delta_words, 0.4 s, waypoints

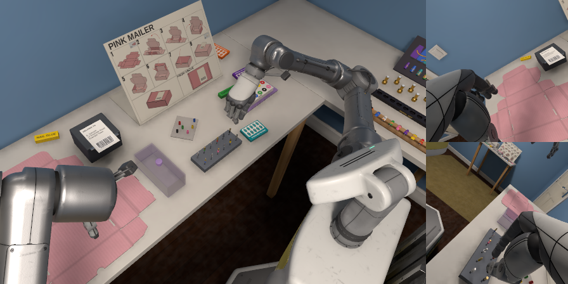R 142 854 775, -3 100 -4, -65 -5 -76, 2, tips 16 37 134, 17 64 135, 7 47 80, -11 43 71. L -227 643 319, 0 100 0, 83 0 -56, 104, tips 9 10 133, 25 -112 135, 6 -113 135, -11 -113 131. Camera 977, 5 78 62, 100 -7 0

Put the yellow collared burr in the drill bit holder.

R left 27 down 31 near 26 ccw 20 tipleft 1 open 1t500498501i500502500m500500500r500500500 L right 0 tipaway 0
